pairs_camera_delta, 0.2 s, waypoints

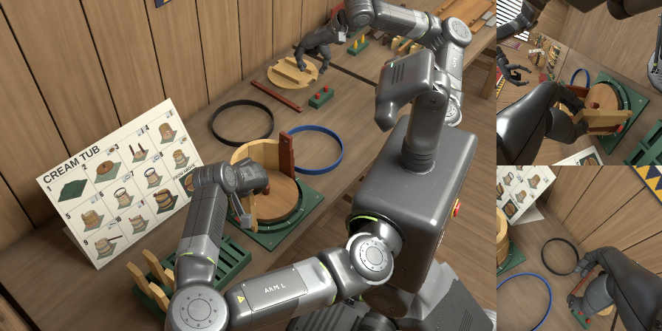R 185 -281 1375, 4 67 75, -92 -26 28, 40, tips 15 20 124, 24 74 126, 6 74 125, -10 40 66, -22 39 59. L -1 65 1174, -15 35 92, -84 44 -31, 10, tips 15 -34 124, 24 -59 125, 7 -59 125, -10 -43 56, -22 -42 51. Base. Camera 1146, -4 -67 -74

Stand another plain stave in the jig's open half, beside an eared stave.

R: position x=+0 y=+0 z=+0 rotation rx=-0.1 ry=+0.0 rz=+0.0 thumb thumb_x=+0 thumb_y=-1 thumb_z=+0 ring ring_x=+0 ring_y=+0 ring_z=+0 little little_x=+1 little_y=+0 little_z=+0 | L: position x=+50 y=-32 z=+34 rotation rx=+0.6 ry=+3.4 rz=+2.9 grip=-10 thumb thumb_x=+0 thumb_y=-10 thumb_z=-3 index index_x=+0 index_y=+5 index_z=-2 middle middle_x=-1 middle_y=+5 middle_z=-2 ring ring_x=+0 ring_y=+0 ring_z=+0 little little_x=+1 little_y=+1 little_z=+0 | base forward=+0 left=+0 turn_left=+0.0
